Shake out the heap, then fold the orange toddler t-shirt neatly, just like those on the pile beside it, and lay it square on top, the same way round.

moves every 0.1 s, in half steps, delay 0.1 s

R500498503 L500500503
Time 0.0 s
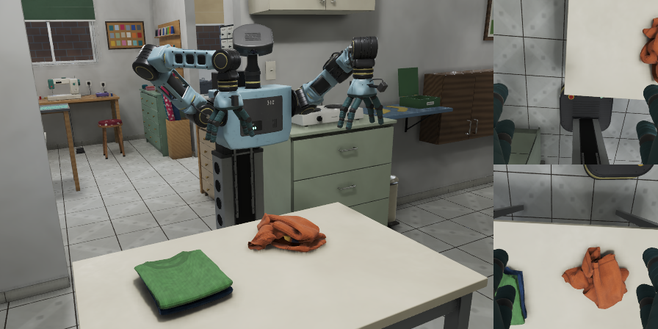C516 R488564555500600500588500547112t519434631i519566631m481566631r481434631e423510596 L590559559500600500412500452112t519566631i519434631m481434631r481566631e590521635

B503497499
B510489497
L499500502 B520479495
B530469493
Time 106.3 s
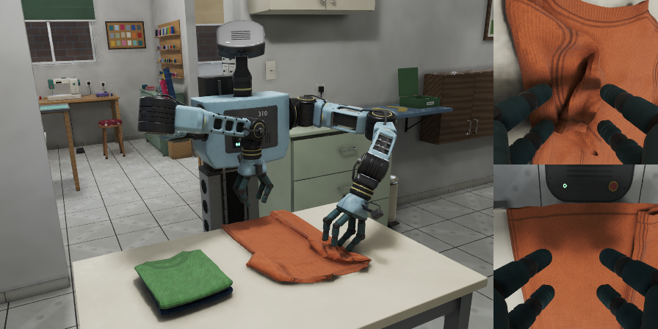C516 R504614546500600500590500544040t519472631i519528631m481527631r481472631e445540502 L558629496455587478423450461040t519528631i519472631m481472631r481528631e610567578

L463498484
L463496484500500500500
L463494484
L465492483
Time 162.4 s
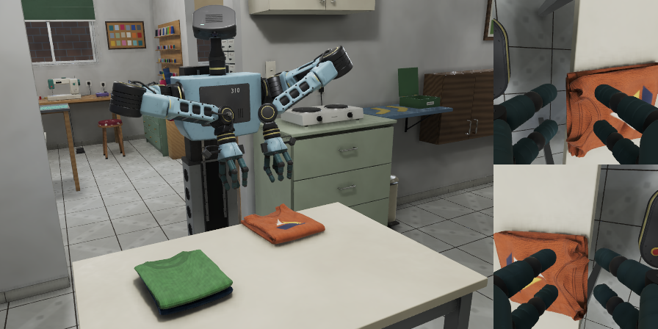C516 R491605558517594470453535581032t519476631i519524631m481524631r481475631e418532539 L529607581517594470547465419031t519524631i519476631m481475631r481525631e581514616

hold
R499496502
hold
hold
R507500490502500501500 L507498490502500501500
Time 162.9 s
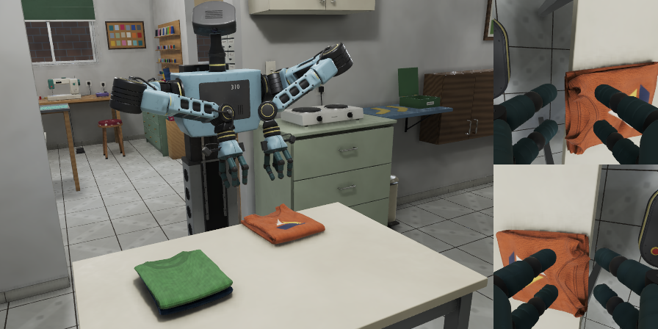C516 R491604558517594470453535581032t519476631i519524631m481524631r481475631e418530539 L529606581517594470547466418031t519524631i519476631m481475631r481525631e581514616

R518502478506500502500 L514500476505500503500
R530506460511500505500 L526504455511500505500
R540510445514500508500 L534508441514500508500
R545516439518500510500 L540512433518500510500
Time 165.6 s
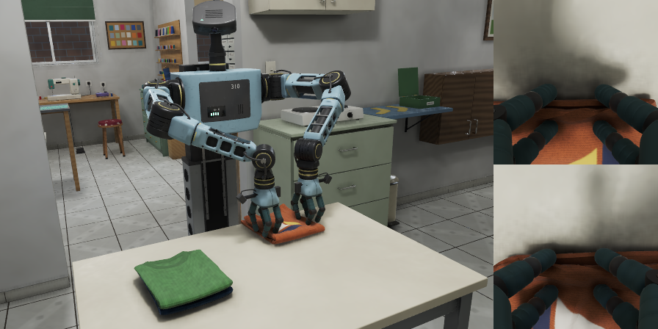C516 R512632528500600500450500587032t519476631i519524631m481524631r481475631e442549541 L547632548500600499549499413031t519524631i519476631m481476631r481524631e578537606

R491502516500504500500 L494502508500504500500
R489500519500506500500 L494502513500506500500
R489500519500506500500m500501500r500501500 L494500513500506500500
R488500521500506500500 L492500514500506500500m500499501
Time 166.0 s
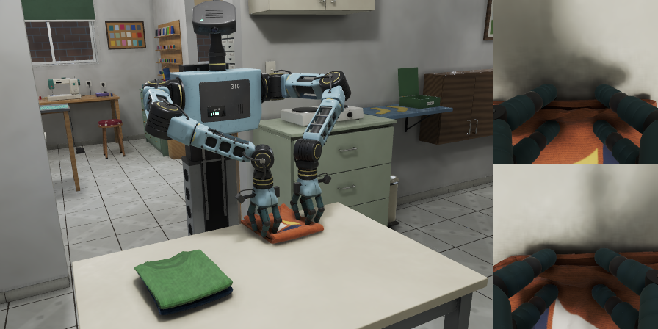C516 R511632530500600499452500588032t519476631i519524631m481523631r481475632e440549541 L547633549500600499547499412031t519524631i519476631m481477631r481524631e579537606

R488500521500506500500 L491500516501506498500m500498501
R487500522500506500500m500502500 L491502516501508498500
R486500524500506500500r500501499 L490502518
R486500524500506500500 L490502518500508500500m500498501r500499500
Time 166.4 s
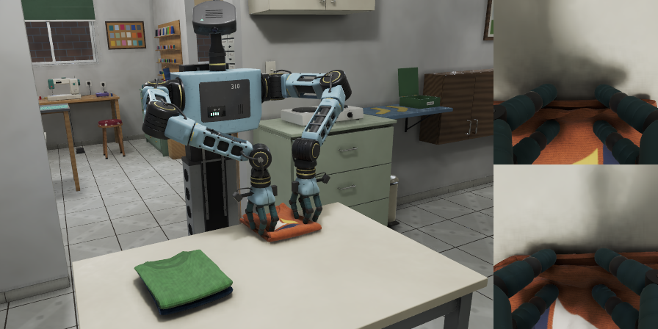C516 R510632533500600499455501589032t519476631i519524631m481523631r481476632e438549540 L546633551500600499544499410031t519524631i519476631m481477631r481524631e579536607

R486500524500506500500m500502501e495492497 L489502519m500497501
R487500522500506500500e492494497 L490502518500506500500
R490500518e497494498 L492502514m500497500
R492500511r500501500 L495500511
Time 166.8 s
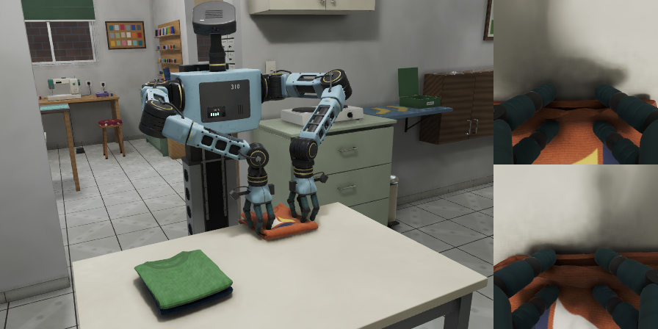C516 R508632537500600499458501591032t519476631i519524631m481524631r481476631e436548540 L544633553500600499542499409031t519524631i519476631m481477631r481524631e580536608

R495500507 Lm500497500
hold
hold
hold
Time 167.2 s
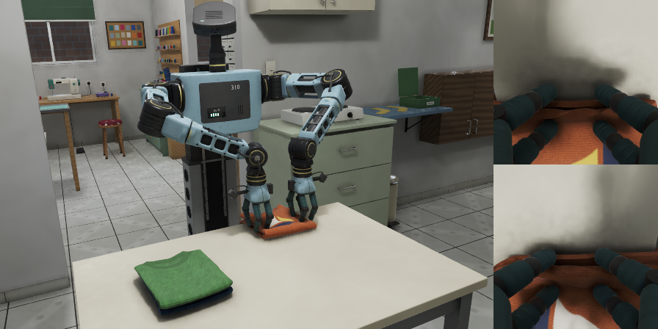C516 R507632538500600499458501591032t519476631i519524631m481524631r481476632e436547540 L544633554500600499541499409031t519524631i519476631m481476631r481523631e580536608

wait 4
Lr500498500
Rr500500501
hold
hold
Rr500500499
Rr500500499
Rm500501500 Lr500500499
hold
hold
hold
Lm500499501r500500501
hold
hold
hold
R499492502t500488500i500512500m500515500r500487501 L499494502t500512500i500488500m500486500r500513500
R499482502t500485500i500515500m500520499r500481500 L499484502t500515500i500485500m500479499r500519500
R499468502496500499500m500521499r500479500 L499470502498500499500m500478499r500521499
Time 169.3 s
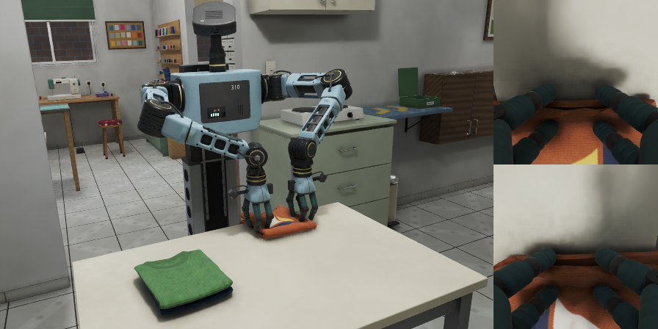C516 R507632538500600499458501591042t519470631i519529631m481529631r481471631e436547540 L544632554500600499541499409042t519529631i519472631m481471632r481528631e580535608

R496456502492500497500m500515499r500484499 L499458502493500495500m500482499r500517499
R493450503486500492500m500502500r500493499 L499450504486500492500m500490499r500505500
R489448502478500490500m500496501r500503500 L497448508478500490500t500501500m500503500r500497500
R487456501476500488500m500494501r500506500 L497454508476500488500m500508500r500494500e516472523
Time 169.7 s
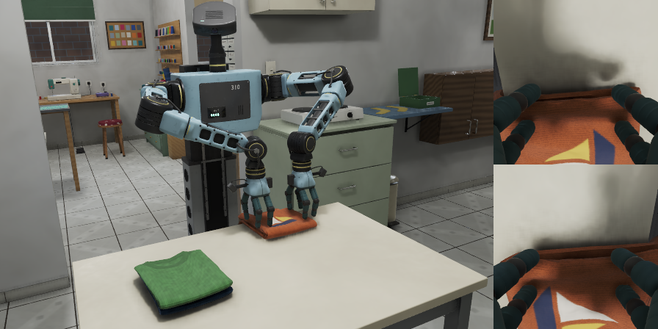C516 R507625538502600495459506591061t519461631i519538631m481545631r481454631e433543539 L544626554502600495541494409060t518538631i519462631m481452631r481545631e582530610

R489464502480498491500 L495464507480500491500r500495500e515486520
R492478501 L497478505
Rr500502500
R497496500498500499500m500499500 L499496502
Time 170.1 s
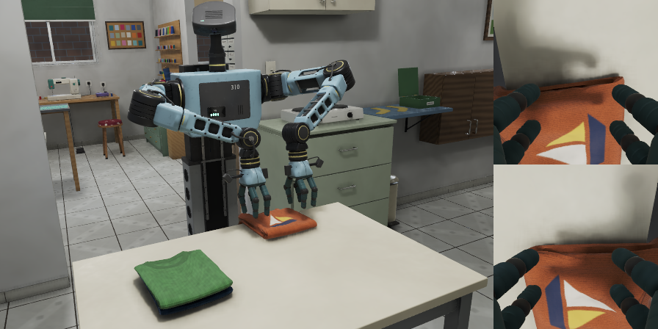C516 R505620538507598484458517589061t519461631i519539631m481540631r481460631e430539538 L543621555507599485540483410061t518539631i519462631m481460631r481540631e584528613

hold
hold
hold
B497502500
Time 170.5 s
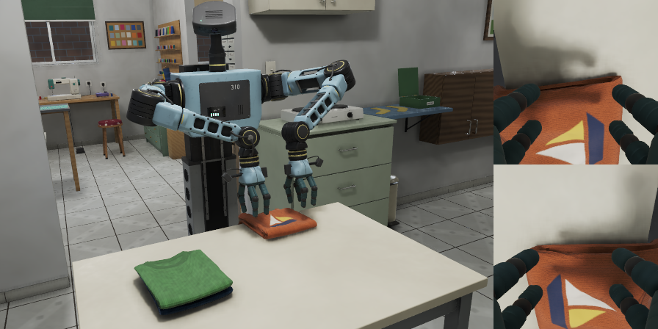C516 R505620537508598484459518589061t519461631i519539631m481539631r481461631e429539538 L543620555507599484540483410061t518539631i519462631m481460631r481540631e584528613

B488507500
B475515500
B462523500
L501494513497500500500 B454528500
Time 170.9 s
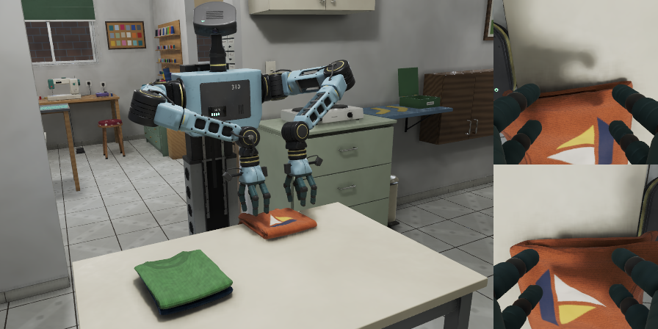C516 R506620547508598484459517589061t519461631i519539631m481539631r481461631e430539549 L544621564507599485540483410061t518539631i519462631m481460631r481540631e585528624

B451530499
B455528499
B463523500
B475515500
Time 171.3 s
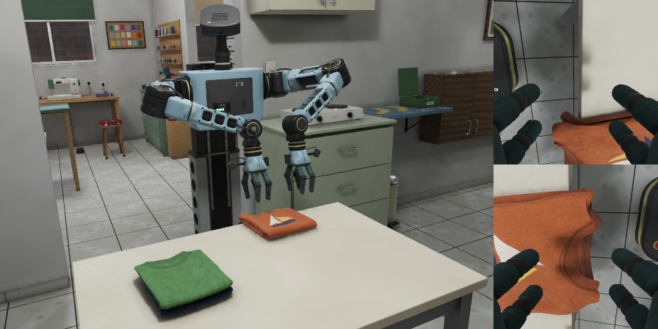C516 R509619570508598483459518589062t519461631i519539631m481539631r481461631e433539570 L547620588507598484540482410061t518539631i519462631m481460631r481540631e588528645

B489507500
hold
hold
hold
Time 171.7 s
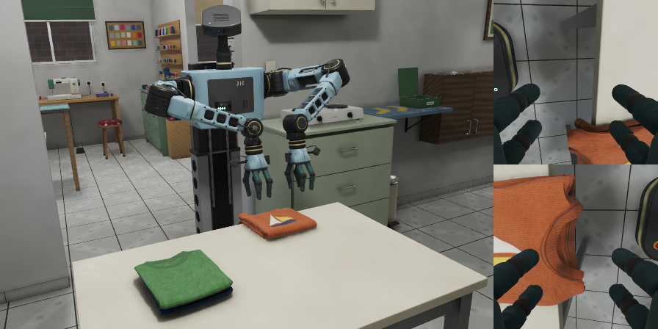C516 R509620572508598484459518589062t519461631i519539631m481539631r481461631e433539573 L547621589507599484540483410061t518539631i519462631m481460631r481540631e588528648

hold
hold
hold
hold
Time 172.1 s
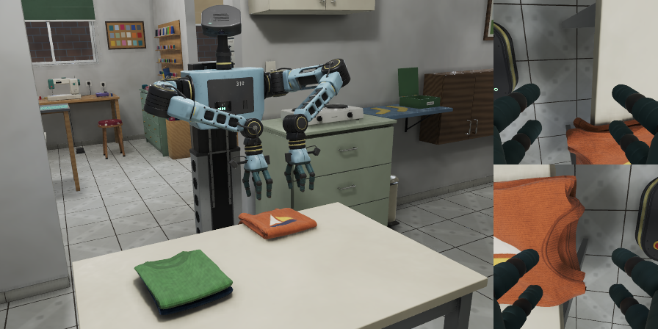C516 R509619573508598484459518589062t519461631i519539631m481539631r481461631e433539573 L547620590507598484540482410061t518539631i519462631m481460631r481540631e588528648

hold
hold
hold
hold
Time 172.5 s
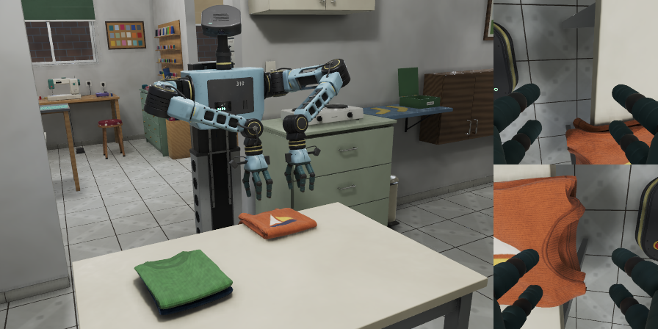C516 R509620572508598484459518589062t519461631i519539631m481539631r481461631e433539573 L547620590507598484540483410061t518539631i519462631m481460631r481540631e588528648

R491502499494500498500t500491500i500509500m500509500r500491500 L491502499495500497500t500509500i500490500m500492500r500509500
R482504495487500494500 L482504495487500494500
R468510490478500490500 L469510493478500490500
R458514487470500487500 L460512491470500487500
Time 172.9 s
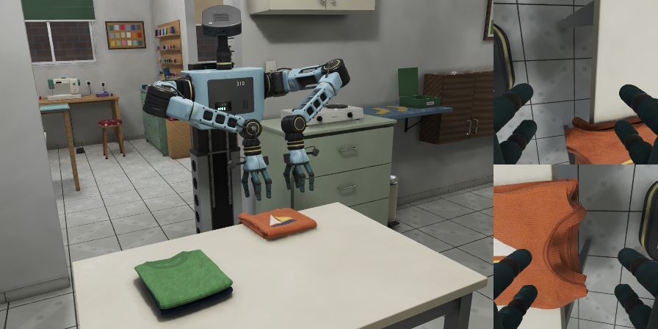C516 R507620571510597479459524588077t519453631i519546631m481547631r481453631e431539573 L546621589509597479540477411078t518547631i519453631m481454631r481547631e587528647

R452518488465500483500 L452516491465500483500r500501500
R454520490464500482500 L454518490463500484500
R455522491462500481500i500501500 L455522491463500484500
R459524493461500483500 L457524492463500484500
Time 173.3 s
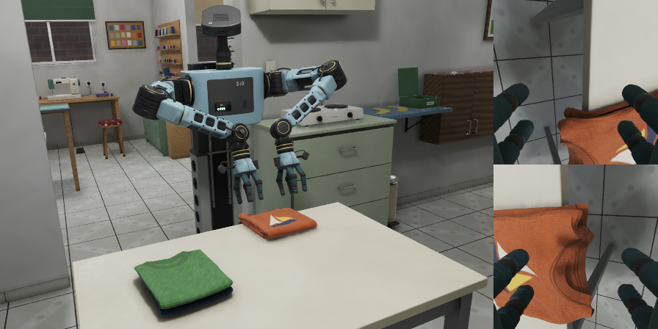C516 R500623569519590460462544582079t519452631i519547631m481548631r481452631e423540573 L539624587518590461537457418080t518548631i519452631m481453631r481548631e582531641

R460526494461500483500 L459526493461500483500e458538459
R463528496461500483500 L460528494461500483500e449548457
R465530498462500481500 L462530495460500484500e448552459
R469532495462500481500 L466534496461500483500
